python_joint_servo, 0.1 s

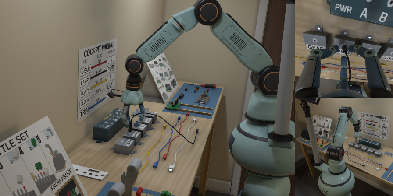R joints -17 39 94 -2 43 129, 517 160 86, 0 0 -100, -34 -94 0, 29, tips 0 -22 146, 19 11 147, -20 11 147. Torso joints 319. Base. Camera 95 1558 636, 24 -93 -29, -96 -27 7
arm.servo_j([-0.298, 0.684, 1.632, -0.036, 0.755, 2.244])
arm.gripper.move(0.029)
arm.move_thumb(0.000, -0.022, 0.146)
arm.move_index(0.019, 0.011, 0.147)
arm.move_middle(-0.020, 0.011, 0.147)
torso.move(0.319)
base.move(0.000, 0.000, 0.000)

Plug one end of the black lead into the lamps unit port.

arm.servo_j([-0.296, 0.686, 1.626, -0.024, 0.766, 2.232])
arm.gripper.move(0.023)
arm.move_thumb(0.000, -0.019, 0.145)
arm.move_index(0.015, 0.009, 0.145)
arm.move_middle(-0.016, 0.009, 0.145)
